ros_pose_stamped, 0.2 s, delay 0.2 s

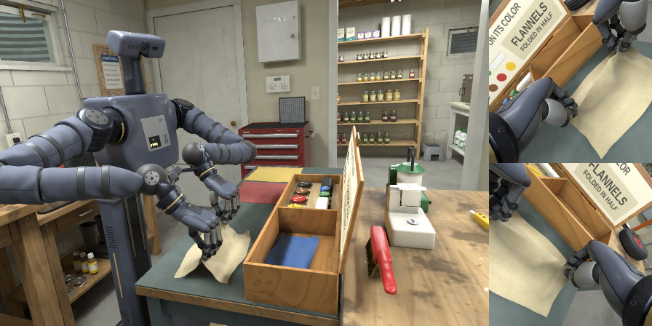R 471 -288 45, 2 1 -100, 94 34 2, 0, tips 17 44 122, 21 55 126, 5 51 124, -13 47 122, -28 49 109. L 432 -116 47, 2 0 -100, -99 13 -2, 0, tips 16 -38 123, 21 -50 126, 3 -45 124, -13 -47 121, -28 -50 110. Base. Camera 854 -855 432, -41 88 -25, 91 41 -7
right_pose: {position: {x: 0.4714, y: -0.2876, z: 0.0453}, orientation: {x: 0.574, y: 0.819, z: 0.009, w: 0.007}}
right_gripper: {position: 0.0000}
right_thumb: {thumb_x: 0.0174, thumb_y: 0.0436, thumb_z: 0.1224}
right_index: {index_x: 0.0214, index_y: 0.0555, index_z: 0.1265}
right_middle: {middle_x: 0.0049, middle_y: 0.0512, middle_z: 0.1245}
right_ring: {ring_x: -0.0125, ring_y: 0.0474, ring_z: 0.1219}
right_little: {little_x: -0.0280, little_y: 0.0491, little_z: 0.1091}
left_pose: {position: {x: 0.4323, y: -0.1161, z: 0.0467}, orientation: {x: -0.658, y: 0.753, z: -0.008, w: 0.009}}
left_gripper: {position: 0.0000}
left_thumb: {thumb_x: 0.0156, thumb_y: -0.0376, thumb_z: 0.1233}
left_index: {index_x: 0.0208, index_y: -0.0501, index_z: 0.1255}
left_middle: {middle_x: 0.0029, middle_y: -0.0445, middle_z: 0.1244}
left_ring: {ring_x: -0.0128, ring_y: -0.0474, ring_z: 0.1212}
left_little: {little_x: -0.0280, little_y: -0.0495, little_z: 0.1096}
base: {forward: 0.0000, left: 0.0000, turn_left: 0.000}

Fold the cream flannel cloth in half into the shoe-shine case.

right_pose: {position: {x: 0.4722, y: -0.2881, z: 0.0555}, orientation: {x: 0.574, y: 0.819, z: 0.011, w: 0.009}}
right_thumb: {thumb_x: 0.0190, thumb_y: 0.0715, thumb_z: 0.1071}
right_index: {index_x: 0.0197, index_y: 0.0335, index_z: 0.1161}
right_middle: {middle_x: 0.0047, middle_y: 0.0437, middle_z: 0.1202}
right_ring: {ring_x: -0.0125, ring_y: 0.0473, ring_z: 0.1219}
right_little: {little_x: -0.0279, little_y: 0.0490, little_z: 0.1091}
left_pose: {position: {x: 0.4342, y: -0.1157, z: 0.0568}, orientation: {x: -0.658, y: 0.753, z: -0.008, w: 0.009}}
left_thumb: {thumb_x: 0.0195, thumb_y: -0.0687, thumb_z: 0.1081}
left_index: {index_x: 0.0188, index_y: -0.0281, index_z: 0.1152}
left_middle: {middle_x: 0.0052, middle_y: -0.0372, middle_z: 0.1202}
left_ring: {ring_x: -0.0127, ring_y: -0.0473, ring_z: 0.1212}
left_little: {little_x: -0.0278, little_y: -0.0499, little_z: 0.1095}
